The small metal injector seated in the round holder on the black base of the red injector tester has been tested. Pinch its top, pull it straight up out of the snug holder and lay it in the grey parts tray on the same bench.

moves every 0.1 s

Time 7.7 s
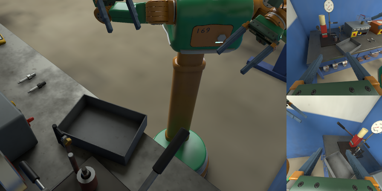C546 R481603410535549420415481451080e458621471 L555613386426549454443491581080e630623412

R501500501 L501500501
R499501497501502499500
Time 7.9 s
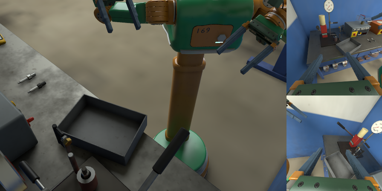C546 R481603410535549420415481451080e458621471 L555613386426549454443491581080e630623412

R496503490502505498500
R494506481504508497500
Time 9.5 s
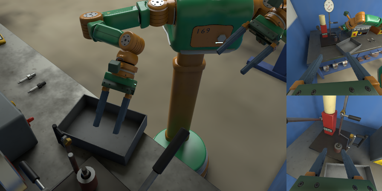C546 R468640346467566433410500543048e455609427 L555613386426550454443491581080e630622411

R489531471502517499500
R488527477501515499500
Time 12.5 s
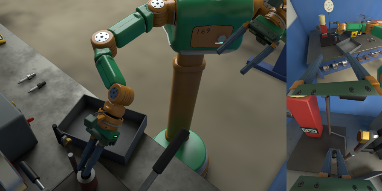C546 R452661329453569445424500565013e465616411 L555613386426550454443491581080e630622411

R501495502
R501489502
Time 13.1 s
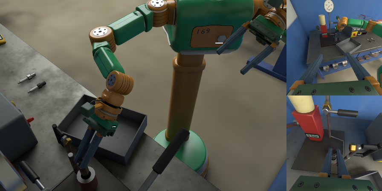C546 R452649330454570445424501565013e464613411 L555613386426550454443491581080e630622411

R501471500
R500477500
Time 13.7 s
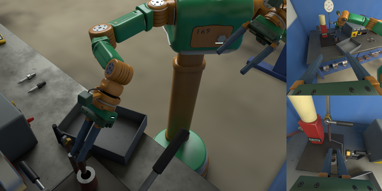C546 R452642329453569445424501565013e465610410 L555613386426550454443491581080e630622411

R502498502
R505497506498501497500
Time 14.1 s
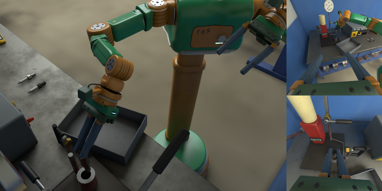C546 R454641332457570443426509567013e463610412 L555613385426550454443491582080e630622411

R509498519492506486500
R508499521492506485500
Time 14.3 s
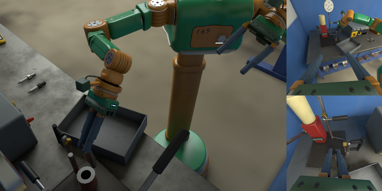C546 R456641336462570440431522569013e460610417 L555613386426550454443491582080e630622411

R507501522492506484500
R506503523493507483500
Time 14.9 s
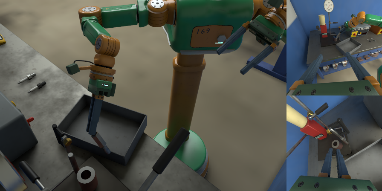C546 R458644350481573434457554572013e452608435 L555613386426550454443491582080e630623411

R500507522497507482500
R500508521498507483500
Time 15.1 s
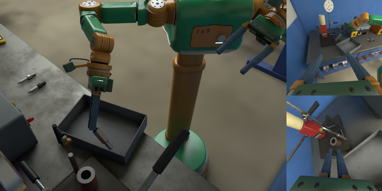C546 R457646355487573433468561573013e451607442 L555613386426550454443491582080e630623411

R500509521499507483500
R499510520500508482500
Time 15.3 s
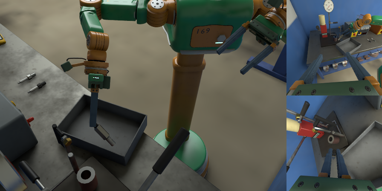C546 R457649359494574433481565573013e451606447 L555613386426550454443491582080e630623411

R499510520501508482500
R499511519501508483500
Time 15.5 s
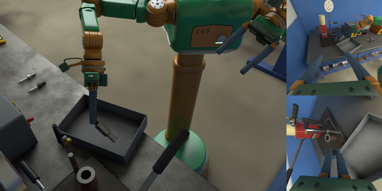C546 R457650362499575433491566574013e451604452 L555613386426550454443491582080e630623412

R498512519502508483500e502501515
R497513518503508483500
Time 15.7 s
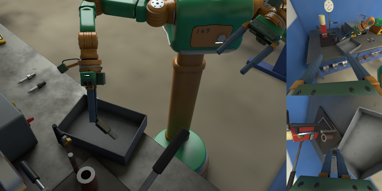C546 R456654367507575434508565575013e452604456 L555613386426550454443491582080e630623412

R498514517504508483500
R498515517505508484500
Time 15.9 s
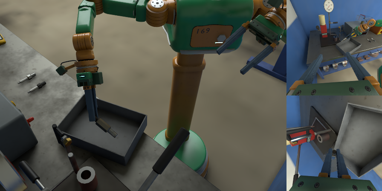C546 R456658370513576436521561577013e452604458 L555613386426550454443491582080e630623412

R498515516505508484500
R498516515506508484500
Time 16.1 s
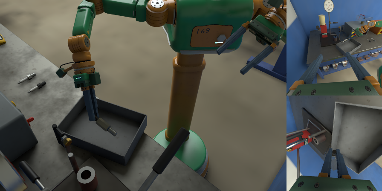C546 R455661373518576438532555577013e452605459 L555613386426550454443491581080e630623412

R498517514507508485500
R498518513508508485500
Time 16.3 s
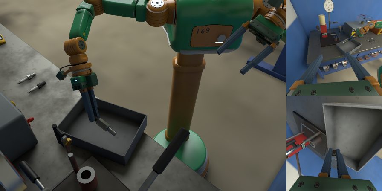C546 R455665376524577441543546578013e452605459 L555613386426550454443491581080e630623412

R498518512509509485500
R499519511509509486500
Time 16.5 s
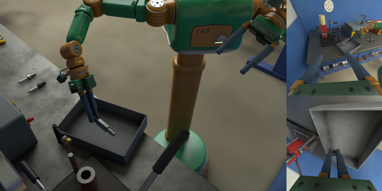C546 R454669378530578445553535577013e452606458 L555613386426550454443491581080e631623412

R499520510510509487500
R500520509511509487500
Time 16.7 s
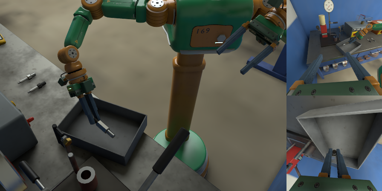C546 R454674380534579449561523576013e452607455 L555613386426550454443491581080e631623412

R500520507511509487500
R500519505510508490500
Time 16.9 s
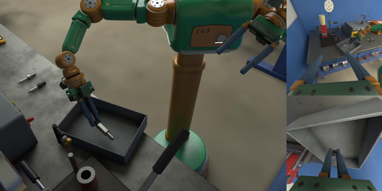C546 R454679381539579453567510573013e451608451 L555613386426550454443491581080e631623412

R500517504508507492500
R500513503506505494500
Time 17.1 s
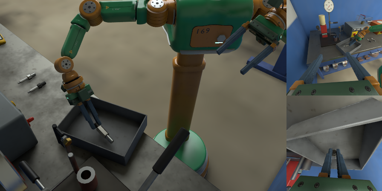C546 R453682382541580456571502570013e451609448 L555613386426550454443491581080e631623412

R501508502
R501504501501501500500
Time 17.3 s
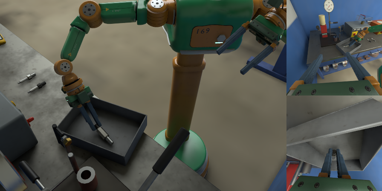C546 R453684382541580457572500569013e451610445 L555613386426550454443491581080e631623412

hold
hold
hold
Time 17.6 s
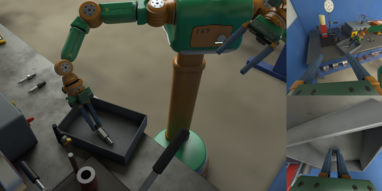C546 R453684382541580457572500569013e451610445 L555613386426550454443491581080e631623412

hold
hold
R502499502499500499500
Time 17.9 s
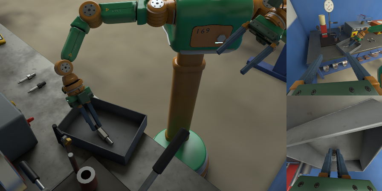C546 R453684382541580457572500569013e451610445 L555613386426550454443491581080e631623412

hold
R502499501
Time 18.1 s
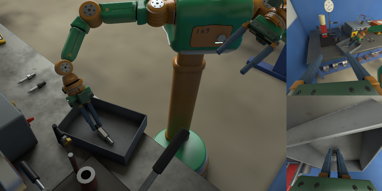C546 R454684382542580456572500569013e451610445 L555613386426550454443491581080e631623412

R502498501500500500500
hold
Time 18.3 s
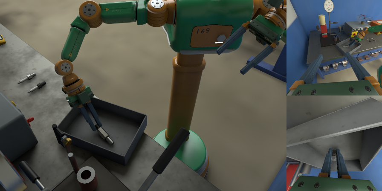C546 R454684382542580457572500569013e451610445 L555613386426550454443491581080e631623412

R501499501
R501501501
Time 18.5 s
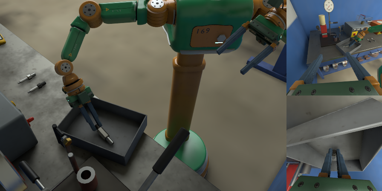C546 R454684382542580457572500569013e451610445 L555613386426550454443491581080e631623412

R501503501
R501503501
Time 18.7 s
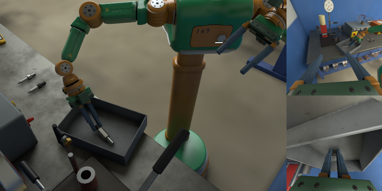C546 R454685382542579456572500569013e451610445 L555613386426550454443491581080e631623412

R501503501501500501517
hold
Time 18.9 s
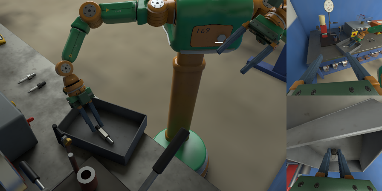C546 R454685382542580456572500569030e451610445 L555613386426549454443491581080e631623412

hold
hold
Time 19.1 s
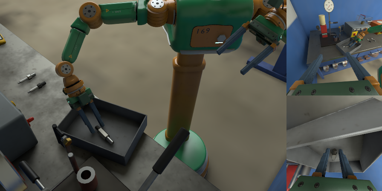C546 R454686382542580457572500569030e451610444 L555613385426550454443491581080e630623412

R500498501
R501493501
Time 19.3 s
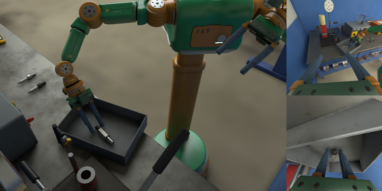C546 R454685382542580457572500569030e451610444 L555613386426550454443491581080e630623412

R501487501
R500478502
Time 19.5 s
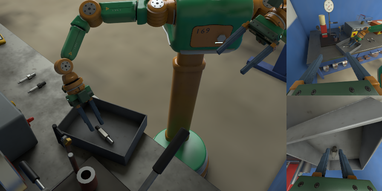C546 R454682382542580457572500569030e451610446 L555613386426550454443491581080e631623412

R499470502
R499465503
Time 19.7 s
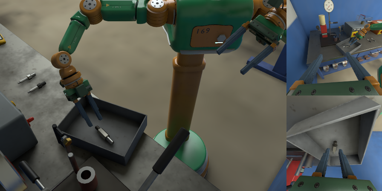C546 R453677382541580457572500569030e451608449 L555613386426550454443491581080e631623412

R498463505e500497513
R496462506e501500511
